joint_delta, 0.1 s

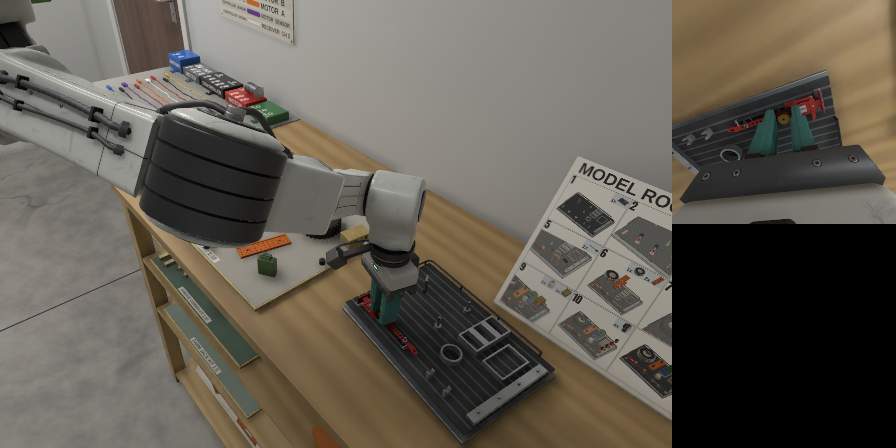R joints 81 93 -122 109 81 -59 47, 712 -318 53, 0 0 -100, 31 95 0, 22. Torso joints 471. Base. Camera 270 -661 649, 55 58 -60, 74 -67 3

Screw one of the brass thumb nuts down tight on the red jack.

R492509488497509513201500 T502 B500500500
